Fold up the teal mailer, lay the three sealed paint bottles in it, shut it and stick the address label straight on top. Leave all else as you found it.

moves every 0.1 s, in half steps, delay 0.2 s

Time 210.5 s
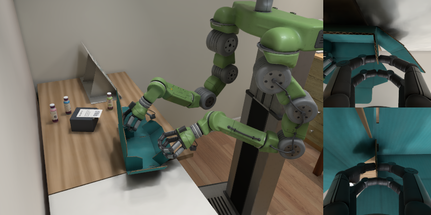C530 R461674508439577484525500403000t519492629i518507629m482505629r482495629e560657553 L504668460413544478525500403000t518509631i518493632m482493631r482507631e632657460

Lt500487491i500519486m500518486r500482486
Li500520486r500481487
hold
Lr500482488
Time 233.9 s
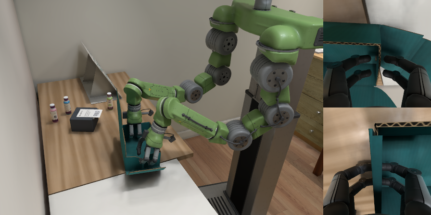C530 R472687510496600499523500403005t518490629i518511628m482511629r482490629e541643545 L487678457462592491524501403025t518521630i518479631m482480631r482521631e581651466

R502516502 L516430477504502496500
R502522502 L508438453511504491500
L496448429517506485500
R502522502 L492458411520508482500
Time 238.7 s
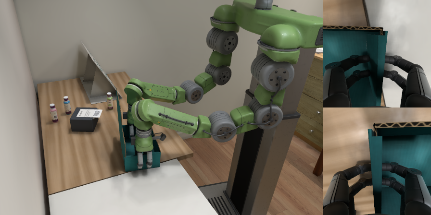C530 R472688510495600498523500403005t518490628i518511628m482511629r482490628e541644545 L486684458496600500523501403022t518516630i518478630m482479630r482516630e562640464

L501498494530502507500t500488493i500526483r500477485
L500496496530502507500
L498496500530502507500t500492496i500519488m500519488r500481489
L498496502520502506500t500489497i500520489m500520489r500479489
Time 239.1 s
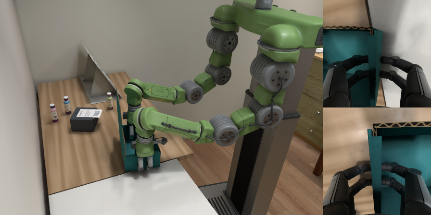C530 R472688510495600499523500403005t518490628i518511628m482511629r482489628e541644545 L486684457492598519522520405010t518511626i518486628m482486628r482511627e564642460

Li500520488m500521488
Lt500489496i500521486m500521486r500478488
L498498504500500500500t500491496i500520486m500520486r500480489
L498500504490500497500t500495498i500515490m500515490r500485493
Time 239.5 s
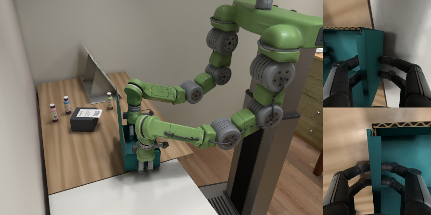C530 R472688510495600499523500403005t518490628i518511628m482511628r482489628e541644545 L486684457489594532520533408006t518510627i518487629m482487629r482510627e565644457

L498502504480500496500t500498500i500509494m500510493r500491496
L498502504476500494500t500501502i500505497m500505496r500495499
L498504504474500494500t500502502i500502498m500502498r500497500
L498508504476500494500t500503502i500500499m500500499r500499500
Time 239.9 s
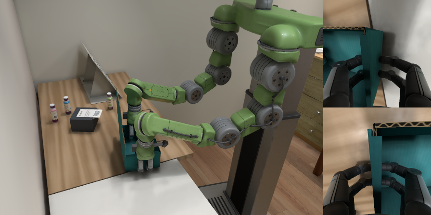C530 R472688510495600499523500403005t518490628i518511628m482511629r482489628e541644545 L486684457491597524521525406006t518510628i518488629m482488629r482510628e564643459

L500512502478500494500t500503502i500498500m500499500r500500501
Re502510502 L500514502480500494500t500502500m500498501e499492514
L498514502480500494500t500501501i500499503m500499503r500503502
L498512502480498496500i500500502
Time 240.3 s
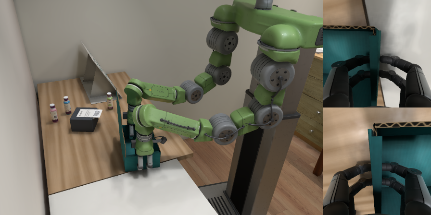C530 R472688510495600499523500403005t518490628i518511628m482511629r482490628e541644545 L486685457495600506523507403009t518513630i518487628m482487628r482511629e563642462

L500508502484498497500m500500501r500503501
hold
Lr500501500
R500500500500500500500 Lr500499500
